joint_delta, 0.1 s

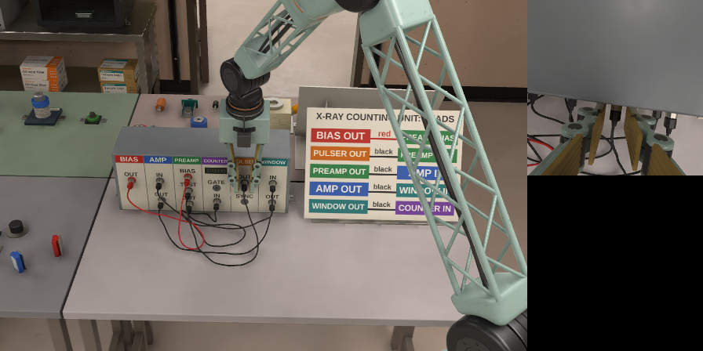R joints 51 33 106 -6 36 43, 501 -607 125, 1 -12 -99, -100 -3 -1, 28. Torso joints 32. Camera 425 695 1087, 2 -81 -58, -100 -3 2

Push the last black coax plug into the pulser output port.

R493486501489514513500
